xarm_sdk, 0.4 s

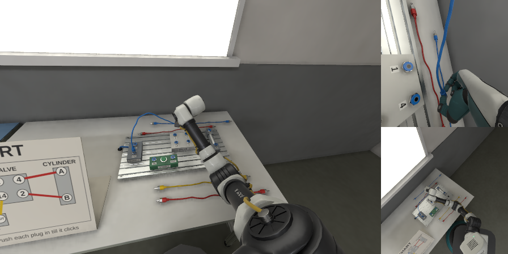R 565 -497 53, -7 -43 -90, 100 2 -8, 3, tips 18 33 107, 18 59 109, 6 43 66, -10 40 59, -21 40 53. Base. Head -41 36. Camera 112 -62 565, 55 -53 -65, -65 -76 7
arm.set_servo_cartesian([565.5, -497.2, 53.3, -174.9, 25.3, 93.1])
arm.set_gripper_position(27)
arm.move_thumb(18.4, 33.0, 107.1)
arm.move_index(18.2, 58.8, 108.5)
arm.move_middle(6.4, 43.5, 65.8)
arm.move_ring(-9.5, 39.8, 58.6)
arm.move_little(-21.3, 40.4, 53.3)
base.move(0.0, 0.0, 0.0)
head.move(-41.0, 35.5)

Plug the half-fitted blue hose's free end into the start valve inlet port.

arm.set_servo_cartesian([545.5, -435.6, 71.0, -171.8, 7.8, 99.8])
arm.set_gripper_position(0)
arm.move_thumb(20.3, 55.7, 92.5)
arm.move_index(23.1, 37.5, 93.1)
arm.move_middle(6.4, 44.5, 63.4)
arm.move_ring(-9.5, 41.0, 56.3)
arm.move_little(-21.1, 40.8, 51.5)
